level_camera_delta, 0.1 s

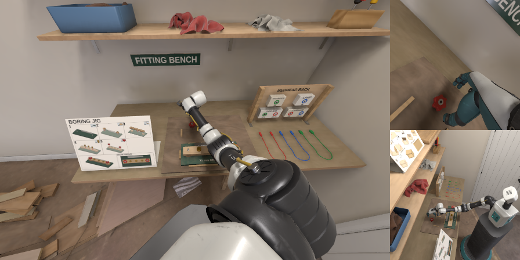R -21 584 696, 0 100 0, -23 0 97, 72, tips 15 3 124, 24 90 126, 6 90 125, -10 41 66, -21 39 59. Base. Head -42 46. Camera 699, 0 73 69, 100 0 0

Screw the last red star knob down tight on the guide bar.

R499506500500500500499t500502500i500499500m500499500r500500500l500500500 B500500500
